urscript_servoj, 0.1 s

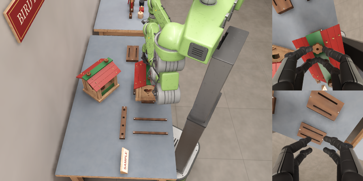R joints 30 5 41 67 120 148 123, 476 -426 200, 0 0 -100, 84 -55 0, 32, tips 18 -24 146, 18 24 146, -18 24 147, -18 -24 146. L joints -52 -21 79 52 55 -142 115, 329 -116 229, 0 1 -100, -99 -15 0, 19, tips 18 17 146, 18 -18 145, -18 -4 145, -18 5 145. Torso joints 841. Base. Camera -148 843 1254, 32 -54 -78, -85 -52 1
servoj([0.5220, 0.0822, 0.7197, 1.1618, 2.0930, 2.5766, 2.1545]) # right
rq_move(190) # right
set_thumb([0.018, -0.024, 0.146]) # right
set_index([0.018, 0.024, 0.146]) # right
set_middle([-0.018, 0.024, 0.147]) # right
set_ring([-0.018, -0.024, 0.146]) # right
servoj([-0.9006, -0.3727, 1.3856, 0.9007, 0.9677, -2.4785, 2.0142]) # left
rq_move(216) # left
set_thumb([0.018, 0.017, 0.146]) # left
set_index([0.018, -0.018, 0.145]) # left
set_middle([-0.018, -0.004, 0.145]) # left
set_ring([-0.018, 0.005, 0.145]) # left
set_torso([0.841])
set_base([0.000, 0.000, 0.0000])

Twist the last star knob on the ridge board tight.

servoj([0.5221, 0.0782, 0.7278, 1.1574, 2.0946, 2.5748, 2.1568]) # right
rq_move(189) # right
set_thumb([0.018, -0.024, 0.147]) # right
set_middle([-0.018, 0.024, 0.146]) # right
set_ring([-0.018, -0.023, 0.146]) # right
servoj([-0.8882, -0.3178, 1.3066, 0.9503, 1.0072, -2.5337, 1.5810]) # left
rq_move(246) # left
set_thumb([0.018, -0.007, 0.135]) # left
set_index([0.018, 0.015, 0.128]) # left
set_middle([-0.018, 0.028, 0.123]) # left
set_ring([-0.018, -0.027, 0.123]) # left
